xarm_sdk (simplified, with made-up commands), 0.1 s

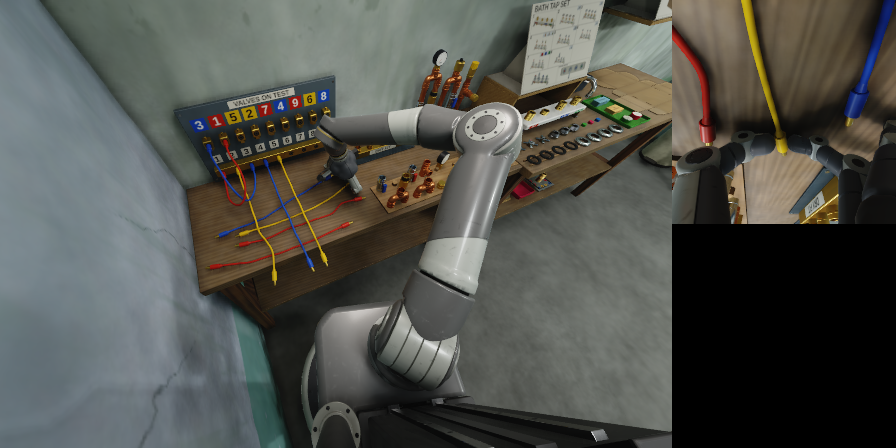R 655 21 5, 17 -25 -95, 91 42 5, 13, tips 0 -22 157, 30 124 157, 0 14 160, -30 125 157. Base. Camera 10 148 691, 56 -6 -83, -11 -99 0
arm.set_servo_cartesian([655.1, 20.8, 4.6, 177.1, 17.5, 114.0])
arm.set_gripper_position(75)
arm.move_thumb(0.0, -22.4, 156.5)
arm.move_index(30.3, 124.4, 157.2)
arm.move_middle(0.0, 14.3, 160.0)
arm.move_ring(-30.3, 124.8, 156.7)
base.move(0.0, 0.0, 0.0)

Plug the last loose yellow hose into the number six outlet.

arm.set_servo_cartesian([655.5, 20.9, 0.8, 177.0, 17.6, 113.8])
arm.set_gripper_position(65)
arm.move_thumb(0.0, -25.1, 157.6)
arm.move_index(30.3, 124.7, 157.4)
arm.move_middle(0.0, 9.3, 160.0)
arm.move_ring(-30.3, 124.8, 156.8)
